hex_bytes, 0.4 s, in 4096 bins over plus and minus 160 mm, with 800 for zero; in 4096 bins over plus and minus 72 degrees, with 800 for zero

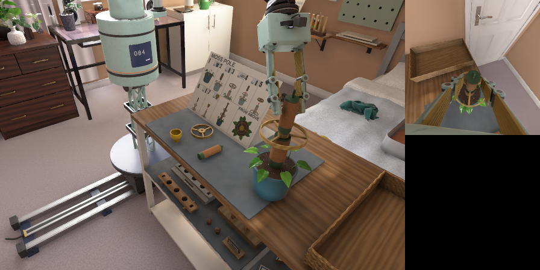R 246 362 627, 10 81 -58, -98 -1 -17, 56. Camera 698, 1 60 80, 100 -2 0

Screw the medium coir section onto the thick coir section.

8377FB7E97F871E806AF2
